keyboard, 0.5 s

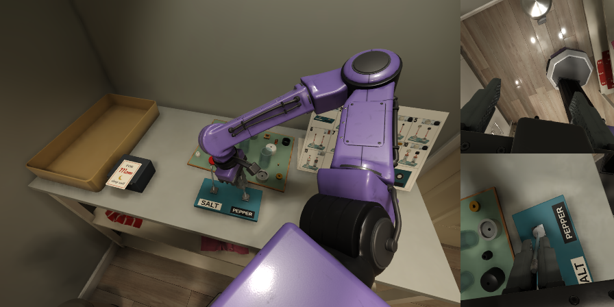R 36 548 344, 34 94 0, -41 15 -90, 9. L -531 224 -147, 0 100 0, 73 0 69, 94. Base. Head -43 50. Camera 682, 0 76 65, 100 0 0

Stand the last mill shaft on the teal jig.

R> d6 f3 w4 k1 j2 x9
